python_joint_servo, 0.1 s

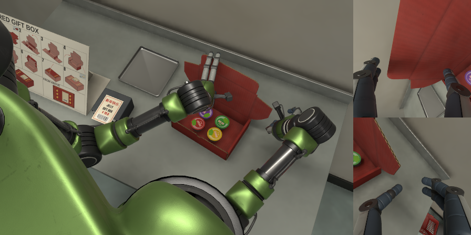R joints 9 15 91 29 -108 14, 640 -216 191, 63 21 -74, 73 -48 49, 40, tips 0 -29 145, 12 28 147, -12 28 146. L joints -33 5 106 -19 -87 55, 599 44 259, 89 30 -36, -28 -27 -92, 126, tips 0 76 146, 12 -74 147, -12 -74 147. Torso joints 763. Base. Camera 59 -251 1147, 34 30 -89, 62 -79 -2
right.servo_j([0.159, 0.264, 1.593, 0.508, -1.878, 0.251])
right.gripper.move(0.040)
right.move_thumb(0.000, -0.029, 0.145)
right.move_index(0.012, 0.028, 0.147)
right.move_middle(-0.012, 0.028, 0.146)
left.servo_j([-0.582, 0.094, 1.849, -0.324, -1.521, 0.956])
left.gripper.move(0.126)
left.move_thumb(0.000, 0.076, 0.146)
left.move_index(0.012, -0.074, 0.147)
left.move_middle(-0.012, -0.074, 0.147)
torso.move(0.763)
base.move(0.000, 0.000, 0.000)

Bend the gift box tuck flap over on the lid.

right.move_index(0.012, 0.028, 0.146)
left.servo_j([-0.525, 0.052, 1.847, -0.319, -1.421, 0.689])
left.move_thumb(0.000, 0.075, 0.146)
